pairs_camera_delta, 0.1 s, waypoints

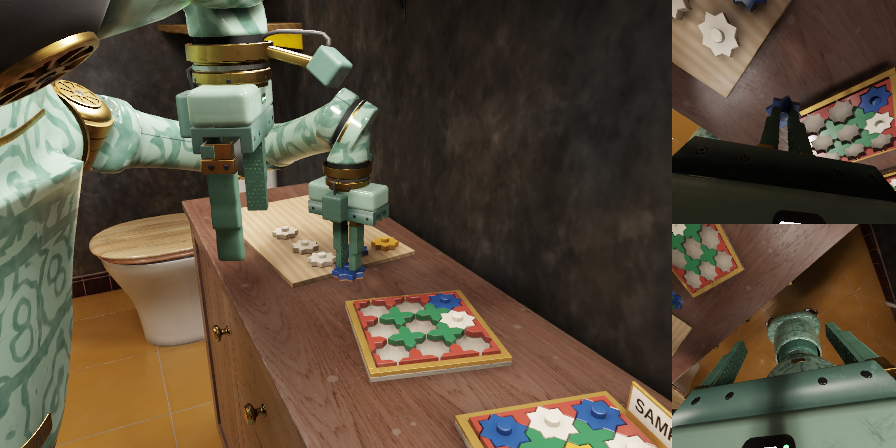R -82 -5 488, 3 93 36, -4 36 -93, 110. L 19 54 820, 2 93 36, 83 18 -52, 12. Base. Camera 1169, -3 -93 -36

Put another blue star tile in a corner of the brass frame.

R: position x=+0 y=+0 z=+0 rotation rx=+0.1 ry=+0.0 rz=+0.0 | L: position x=+23 y=+27 z=-72 rotation rx=-0.4 ry=-1.0 rz=-0.4 grip=-12 | base forward=+0 left=+0 turn_left=+0.0
